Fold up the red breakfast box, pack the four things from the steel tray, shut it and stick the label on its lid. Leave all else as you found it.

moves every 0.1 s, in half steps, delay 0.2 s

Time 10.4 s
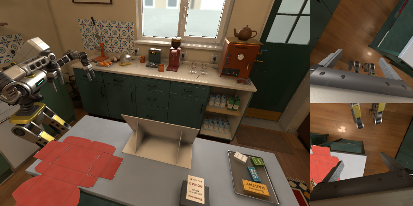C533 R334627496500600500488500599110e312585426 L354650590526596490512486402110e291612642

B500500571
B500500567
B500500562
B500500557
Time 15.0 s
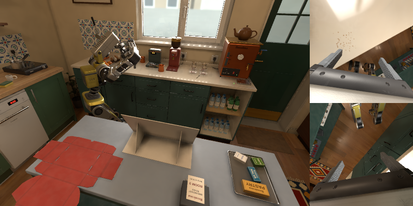C533 R448627614500600500444500583110e462585544 L423650706527596503556486418110e339611723

B503500484
B504500480
B505500476
B506500471
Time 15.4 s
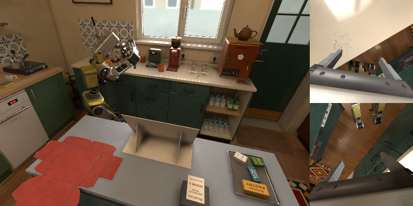C533 R448627612500600500446500584110e460585542 L426650705528596502554486417110e343612724

R501500498 L503500499 B507499466
B507499462
L501500498 B508500458
B508500454
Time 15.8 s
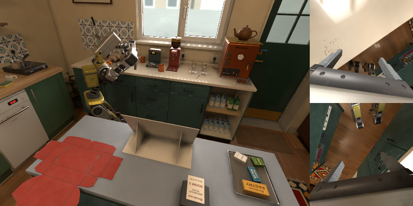C533 R451627605500600500454500589110e457585535 L437650700528596499546486412110e356611726

B509500450
B510499446
B511499442
B511499439
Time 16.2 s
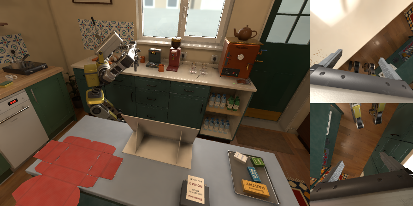C533 R455627595500600500467500594110e451585524 L454650691527596496533486407110e378611728

B512500436
B512500433
B513499430
L500500498 B514499428
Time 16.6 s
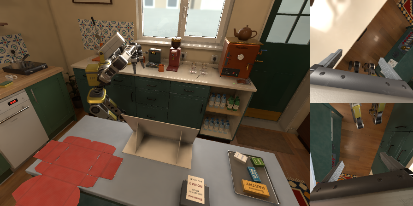C533 R457627580500600500485500599110e440585511 L474650675526596491516486402110e406611725

R500500498 B514499425
B514499423
B514499421
B515499419
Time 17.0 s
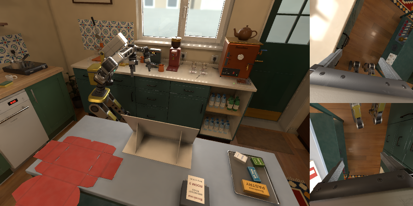C533 R456627563500600500507500600110e424585499 L494650651523596485494486401110e438611716

B515499417
B516499416
B516498416
B516498415
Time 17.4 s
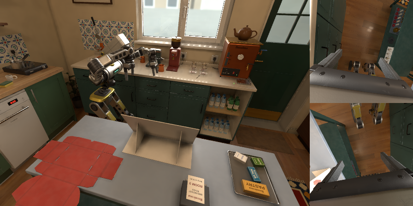C533 R450627544500600500531500595110e404585490 L509650620519596480470486406110e471611697

B516499414
B516499414
B515499415
B515499415
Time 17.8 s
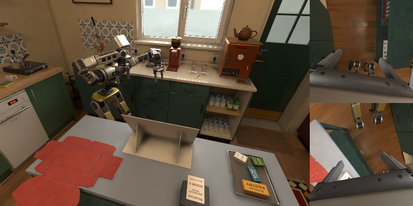C533 R440627526500600500555500584110e381585487 L516650585513596476446486417110e499611668

B516499415
B516499416
B515498417
B515498418
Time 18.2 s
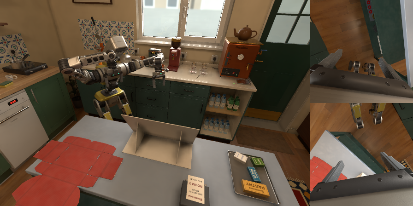C533 R425627512500600500575500566110e358585489 L513650549506596473426486434110e519611634

B515499420
B515500422
B514499424
B513499426
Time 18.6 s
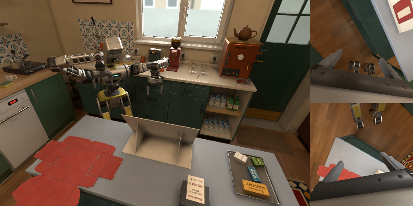C533 R407627503500600500589500546110e336585497 L502650516499596472412486454110e529611597

B513499428
B513499431
B512499434
B512499438
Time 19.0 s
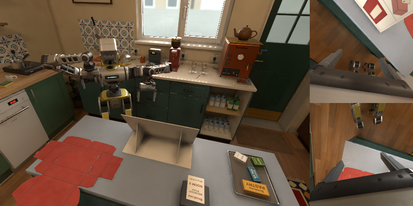C533 R390627498500600500597500524110e320585509 L485650490493596473404486475110e530611562

B511500441
B510500444
B509500448
B509499452
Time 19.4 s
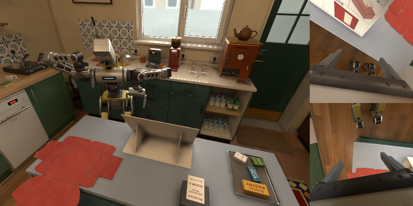C533 R375627497500600500600500505110e308585521 L467650470488596475401486494110e524611533

B509499455
L502500500 B508500459
B506500464
B505500469
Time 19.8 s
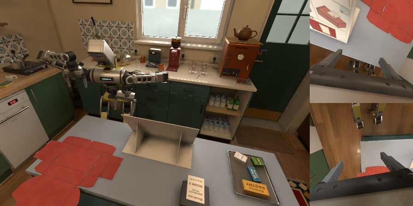C533 R363627499500600500599500490110e300585533 L450650458484596477401486509110e516611512

B505500473
R502500500 B505500477
B504500482
R502500500 L502500502 B502500487
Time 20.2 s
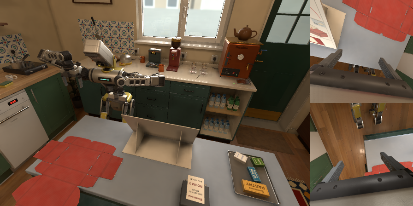C533 R355627501500600500598500480110e297585541 L438650452482596479403486519110e509611499

B501500491
R500500500
hold
hold
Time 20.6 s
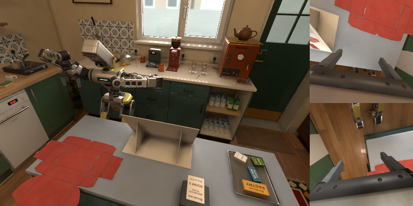C533 R352627502500600500597500476110e295585544 L433650450481596480404486523110e506612493

hold
hold
R494522450488500503487 L496518441481492498471
R488544400479500505474 L492534385464484497460
R485552380475500506500e514514457 L489542363460480496460
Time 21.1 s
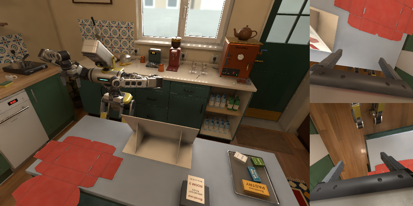C533 R352627502500600500597500476110e295585544 L433650449481596480404486524110e506612493

R485550380473500507486e517510461 L491540364455480495460
R486548384473502507500e519514458 L492536366453480495464
R485550382473502507487e518520454 L491536364456480497476
R485550380471500507500e520524454 L495538365460482497500
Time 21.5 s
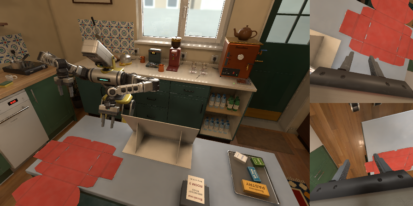C533 R349637478495598482597500475070e298588536 L431658423489586451401495513031e499614486

R485550382471500507487e521526453 L500538368466486496495
R485548382473500507500e525528453 L510540372479492497500
R486546384473500507487 L515542377489496499500
R489542396475500506500 L517544395
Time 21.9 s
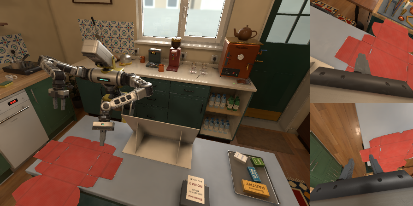C533 R346648453490593463597500474044e302593525 L430666393499569428400500501000e486619477

R490538410479500505500 L512544415
R489536412479500505486 L507544428
R487540398475500506500 L503544446
R487544388473500507490 L500538465
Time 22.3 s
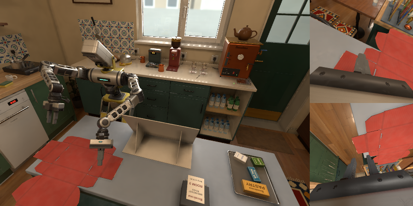C533 R343657430486584448597500474031e308600516 L433675370501566425400500499000e471628471

R488548385473502507500 L500522484
R487552390475502506495
R487564404481500505500
R488570425488500503500
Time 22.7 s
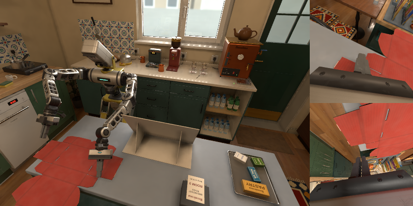C533 R340666407481573434596500473004e317611505 L433683362501566425400500499000e459635470

R490560451
R493542473496500501500
R497520488
hold
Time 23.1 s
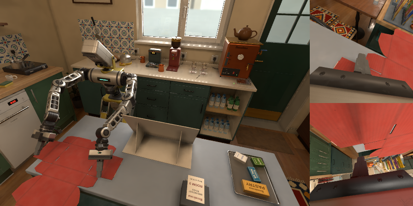C533 R338680391480566428596501473000e330628498 L433683362501566425400500499000e459635470

hold
R500524500 L500524500
R500544500 L501544498
R502542500 L500542498
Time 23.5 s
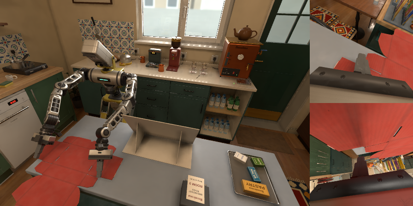C533 R337683389479565427596500473000e332631498 L433683362501566425400500499000e459635470

R499522502 L495522503
R482508519 L477508522
R464510536502502500500 L453508543
R443514543504504499500 L437508553502500501500
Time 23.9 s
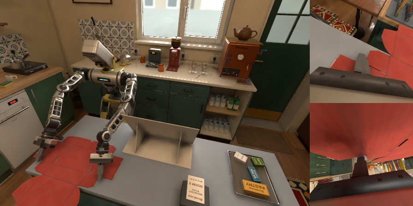C533 R337690389479565427596500473000e334635497 L433690362501565424400500499000e457639470

R434518541506504499500 L433508554504500501500
R434522549506508499500 L446508557
R448514556504508499500e435482528 L454510565506498501500
R473502566504510499500e440480531 L473510575508496500500
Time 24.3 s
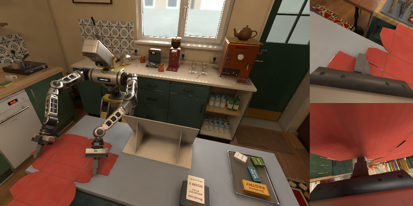C533 R328691397479566428596500472000e321630501 L423690371502565424400500498000e461635470

R490500575506512499500e449472533 L487510581508496500500
R504500581506512499500 L505510587508496500500
R512500583506514499500 L517510593508496500500e552476512
R521500585508514498500 L525510593508494500500
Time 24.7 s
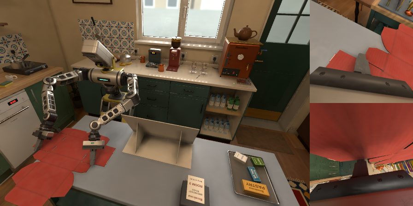C533 R321693411475568431594500465000e307625508 L416689386503568426400500496000e467631470

R524502587508514498500 L527512592510494500500
R523502585505514497500 L527512592510494500500
R523502585505514497500 L527512592511494501500
R523500585508514498500 L527512594511494501500
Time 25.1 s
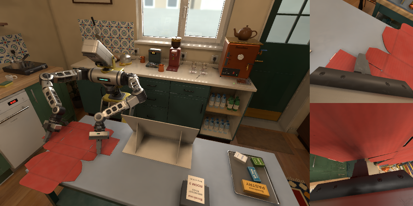C533 R325692430469571437590500456000e301620513 L420689405505570429400500492000e478627473

R523500585508514498500 L529512594510494500500
R523500585505514497500 L529512592510494500500
R523500585505514497500 L529512592510494500500
R523502583505514497500 L528512590510494500500
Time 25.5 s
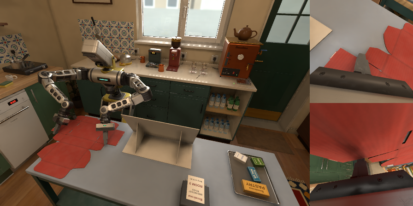C533 R330693449465575444585500447000e297618517 L425689424507574433401499489000e488626477

R519502578505514497500e500492502 L526512586510494500500
R516502566505510497500 L523512575e515500511
R515496552506508499500 L521510559506496499500
R506476525 L517494529
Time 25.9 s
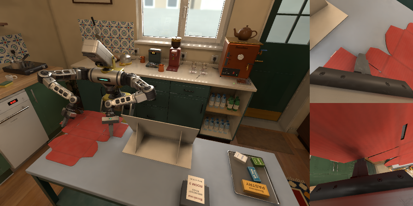C533 R334693467461577450579499438000e296617518 L430689442509577437401499485000e494626481

R500456500 L514476499506498500500
R495444487 L504454474
R493446481 L496448468
R497466486 L495466479
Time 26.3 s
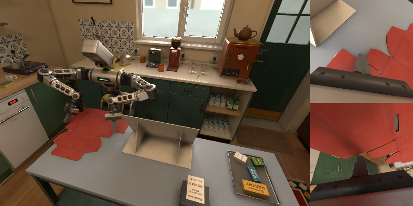C533 R336688473460579453577500436000e296614520 L434687448510579439401500483000e497624483

L496488493
L500498498
hold
R500500500
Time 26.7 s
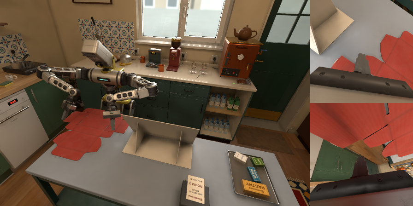C533 R335680471460579453577500436000e295610522 L433680444510579440401500483000e497621483

hold
B496500500
B484500500
B469500500
R501498504 B456500500
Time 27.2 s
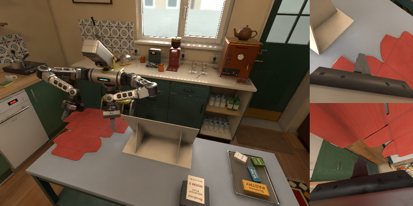C533 R335680471460579453577500436000e295610522 L433680444510579440401500483000e498621484

B449500500
B448500500
B455500500
B467500500
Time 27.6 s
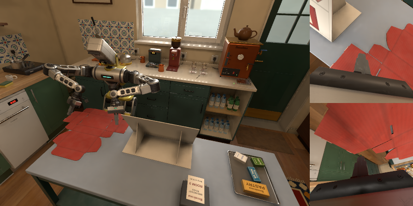C533 R339680488460579453577500436000e299610539 L437680461510579440401500483000e502621501

B483500500
hold
hold
hold
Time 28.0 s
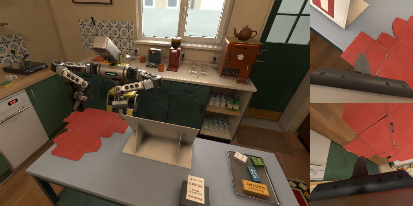C533 R343680503460579453577500436000e303610554 L441680476510579439401500483000e505621516

hold
hold
hold
R488500451 L443502512500536500533
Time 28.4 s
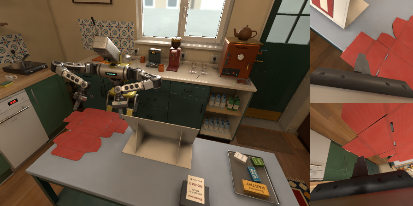C533 R343680502460579453577500436000e303610553 L441680475510579440401500483000e505621515

R476498403 L387504526500572500540
R472498385 L368506533500586500540
R474498385499498496500 L369506537500588500540e462494481
R476502388498494482500 L369506539500588500540
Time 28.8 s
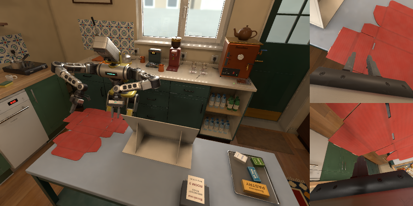C533 R340680489460579453576500436000e304611552 L425681479490579440401500517042e502621513

R476508395499488463500 L377512537500582500535
R481512416498482443500 L414530527500558502500
R489510439496476427500 L454546515500530502500
R494508452494474419500 L482544509504512501500
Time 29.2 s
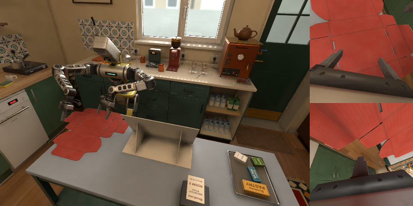C533 R335681466479585452579486440000e306616548 L399683487457579456429501571106e493620508

R493504456494476419500 L494528501506504499500
R491500465495480429500 L500514498506500499500
R491500471495482439500 L502512500
R496500474495484448500
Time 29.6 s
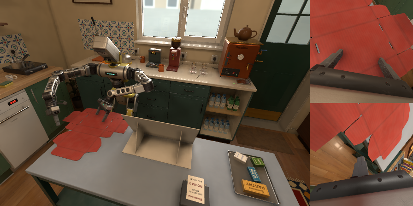C533 R333682456537579451566441454000e299631553 L395689488454580462436499577106e489624506

R499500486496490468500 L502512500
R499500496497496488500
R500500498
L502512500504500501500
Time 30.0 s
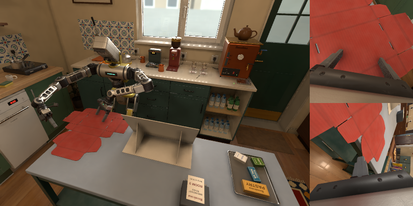C533 R332682452564562454548421461000e305643549 L395689488454580462436500577106e489624506

R501504498 L502512500500500502500
R505516497502498501500 L502512500487500505500
R509528496 L502510500473500509500
R515528494502498500500 L502508501469500508500
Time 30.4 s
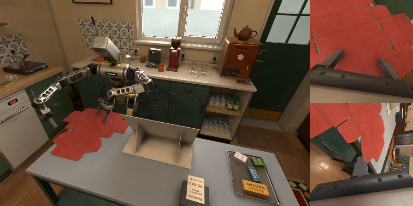C533 R332683452564561454548421462000e305643548 L395689488453578460436501577106e489624506

R523518492 L502506501470500505500
R542510487 L502508500484500502500
R558504484 L501510498496500499500
R564502482 L501510498
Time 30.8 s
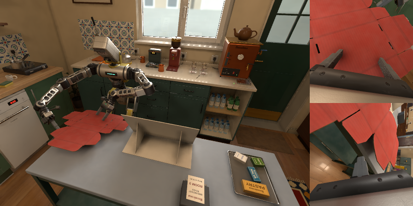C533 R337687450565562456549422461000e308645546 L395689489448564444435513575107e491631507

R555500482
R538498488
R519498495 L499508496504494499500
R507502496499500496500 L495506487516474508500e482504492
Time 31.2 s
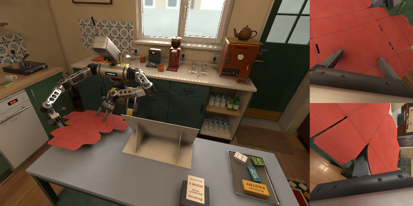C533 R350688447565562456549422461000e312646543 L395689489447563443435513575106e492632507

R503508495498500492500 L487502474530452519500e464512488
R501502496500500490500 L484504467526434520500e442522481
R502488500500498490500 L486510466514428513500e414524478
R500478502499494488500 L489524474505444497500e413522482
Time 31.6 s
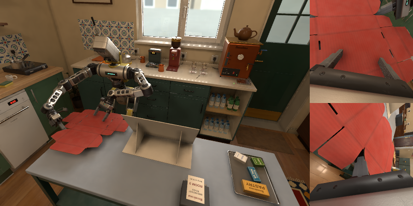C533 R351689446567560456546420462000e314647542 L393688485456567440418498558106e488633505

R501470506501492485500 L494536485502468485500
R505454511504490484500 L497536495500488490500
R507446521506486484500 L502534500498498499500
R512440530509482487500
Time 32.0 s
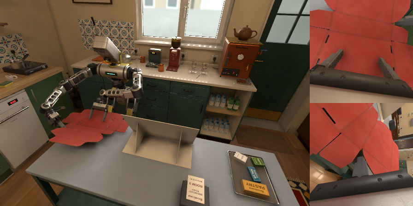C533 R352683448574553459540416463000e315647542 L391689481481567429404500527106e470636502

R512436540511480493500 L509536502505498495500
R516442550509482496500 L506536500
R522454556505488497500e449484535
R531466560504492499500e445486545
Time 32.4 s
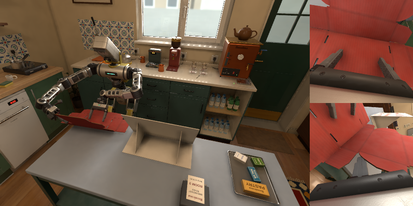C533 R354672456582551473540416463000e314643542 L390689480480564426403500526106e469637502

R544478559506492500500e459488535
R552496553511490510500
R555514546515488517500
R550536535518486524500
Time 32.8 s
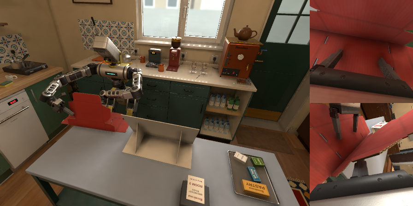C533 R361665468583553479543418462000e303640550 L391689480480564425403500526106e469637502

R539560525522486530500
R531574517520488532500
R514570515520490532500
R504562517518492531500
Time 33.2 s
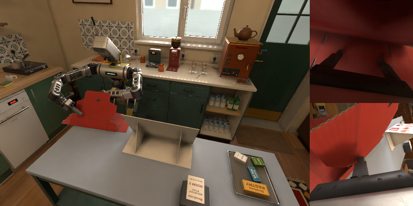C533 R370673476572569495561434457000e306636547 L391689480480564426403500526106e469637502

R505566521517494529500
R505566519514496521500
R505554521510496516500
R501534512504498509500
